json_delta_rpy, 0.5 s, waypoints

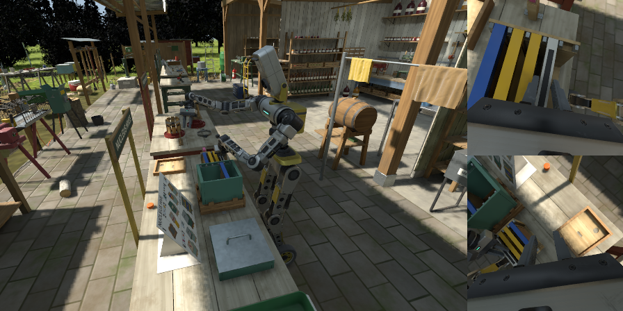R 588 -255 358, 24 43 -87, 86 -51 -1, 32. L 376 -154 151, 0 -58 -82, -100 1 0, 26. Base. Camera 657 1280 901, -22 -86 -46, -97 26 -1

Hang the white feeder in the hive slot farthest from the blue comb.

{"right": {"position": {"x": 0.0, "y": 0.1, "z": 0.0}}, "left": {"position": {"x": -0.2, "y": -3.1, "z": -9.8}}, "base": {"forward": -0.1, "left": 0.0, "turn_left": 0.0}}
